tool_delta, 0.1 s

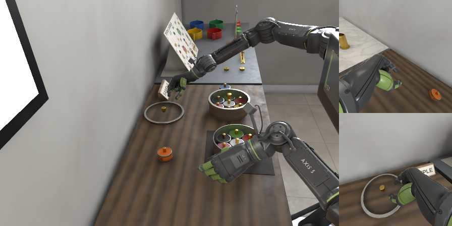R -35 705 1239, -44 75 -49, -74 0 67, 19, tips 15 23 124, 15 71 125, 7 44 74, -10 40 66, -21 39 60. L 59 592 634, -54 64 54, 71 1 71, 13, tips 15 -27 124, 15 -66 125, 7 -44 74, -10 -40 66, -21 -39 60. Base. Camera 778, -4 54 84, 100 7 0

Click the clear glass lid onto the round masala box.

R495507503498501501501t500500500i500500500m499499499r500500500l499500500 L500500500500500500501t500500500i500500500m500500500l500500500 B500500500
